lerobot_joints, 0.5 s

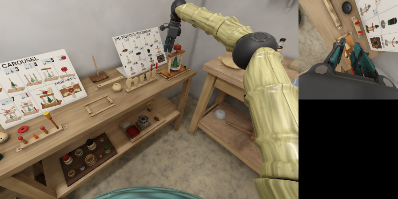R joints 105 14 78 43 112 86 -61, 1027 -82 1041, 10 16 -98, 100 -2 10, 26. Torso joints 538. Base. Head 3 43. Camera 133 3 1392, 73 3 -68, 5 -100 0
{"j1.pos": 105.4, "j2.pos": 14.1, "j3.pos": 77.6, "j4.pos": 43.2, "j5.pos": 111.7, "j6.pos": 85.8, "j7.pos": -60.8, "grip.pos": 23, "t1.pos": 538.4, "forward.pos": 0.0, "left.pos": 0.0, "turn_left.pos": 0.0, "pan.pos": 2.6, "tilt.pos": 42.8}

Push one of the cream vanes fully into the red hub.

{"j1.pos": 103.6, "j2.pos": 12.6, "j3.pos": 77.1, "j4.pos": 47.3, "j5.pos": 109.7, "j6.pos": 87.2, "j7.pos": -76.0, "grip.pos": 23, "t1.pos": 538.4, "forward.pos": -0.2, "left.pos": 0.0, "turn_left.pos": 0.0, "pan.pos": 2.6, "tilt.pos": 42.8}
